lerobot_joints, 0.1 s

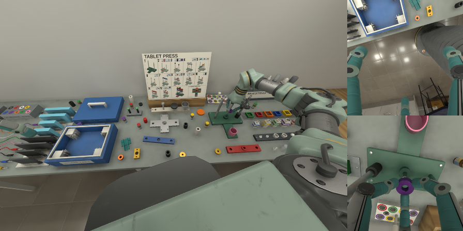R joints 60 68 -71 76 -126 94 103, 465 -540 106, 0 1 -100, 56 83 0, 27, tips 0 -22 146, 19 11 146, -18 10 146. L joints 132 67 -96 122 -111 138 -83, 328 329 451, 0 0 -100, 0 -100 0, 142, tips 0 82 147, 71 -41 147, -71 -41 147. Torso joints 470. Base. Camera 97 -24 680, 59 -20 -78, -31 -95 0
{"right_j1.pos": 60.4, "right_j2.pos": 67.8, "right_j3.pos": -71.2, "right_j4.pos": 75.6, "right_j5.pos": -126.3, "right_j6.pos": 94.0, "right_j7.pos": 102.9, "right_grip.pos": 19, "right_thumb_x.pos": 0.0, "right_thumb_y.pos": -21.6, "right_thumb_z.pos": 146.3, "right_index_x.pos": 18.6, "right_index_y.pos": 11.1, "right_index_z.pos": 145.9, "right_middle_x.pos": -18.3, "right_middle_y.pos": 9.8, "right_middle_z.pos": 146.4, "left_j1.pos": 131.8, "left_j2.pos": 66.7, "left_j3.pos": -96.1, "left_j4.pos": 122.1, "left_j5.pos": -110.7, "left_j6.pos": 138.1, "left_j7.pos": -82.9, "left_grip.pos": 100, "left_thumb_x.pos": 0.0, "left_thumb_y.pos": 82.0, "left_thumb_z.pos": 146.6, "left_index_x.pos": 71.1, "left_index_y.pos": -41.1, "left_index_z.pos": 146.5, "left_middle_x.pos": -71.1, "left_middle_y.pos": -41.0, "left_middle_z.pos": 146.5, "t1.pos": 470.5, "forward.pos": 0.0, "left.pos": 0.0, "turn_left.pos": 0.0}

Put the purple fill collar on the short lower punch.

{"right_j1.pos": 60.1, "right_j2.pos": 67.5, "right_j3.pos": -71.3, "right_j4.pos": 75.4, "right_j5.pos": -126.6, "right_j6.pos": 93.6, "right_j7.pos": 103.3, "right_grip.pos": 8, "right_thumb_x.pos": 0.0, "right_thumb_y.pos": -8.6, "right_thumb_z.pos": 140.9, "right_index_x.pos": 4.0, "right_index_y.pos": 1.2, "right_index_z.pos": 138.2, "right_middle_x.pos": -3.7, "right_middle_y.pos": -0.7, "right_middle_z.pos": 138.9, "left_j1.pos": 131.7, "left_j2.pos": 66.6, "left_j3.pos": -96.1, "left_j4.pos": 122.0, "left_j5.pos": -110.7, "left_j6.pos": 138.1, "left_j7.pos": -82.9, "left_grip.pos": 100, "left_thumb_x.pos": 0.0, "left_thumb_y.pos": 82.0, "left_thumb_z.pos": 146.6, "left_index_x.pos": 71.1, "left_index_y.pos": -41.1, "left_index_z.pos": 146.5, "left_middle_x.pos": -71.1, "left_middle_y.pos": -41.0, "left_middle_z.pos": 146.5, "t1.pos": 470.5, "forward.pos": 0.0, "left.pos": 0.1, "turn_left.pos": 0.0}
